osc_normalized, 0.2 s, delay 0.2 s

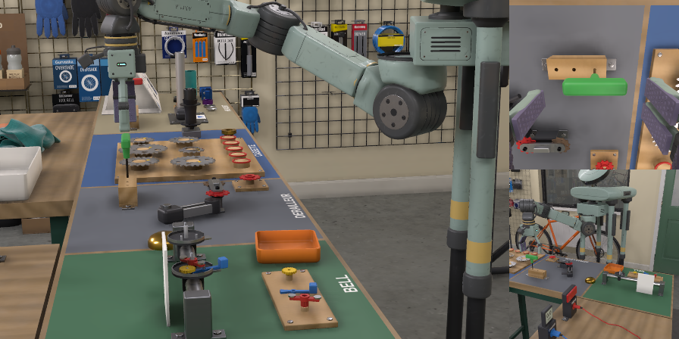R 791 48 155, 0 0 -100, 26 -96 0, 97. Base. Camera 309 1680 452, 13 -96 -23, -99 -13 -1

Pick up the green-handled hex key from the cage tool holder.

[0.000, -0.007, -0.044, 0.000, 0.003, -0.001, -0.45, 0.000, 0.000, 0.000]
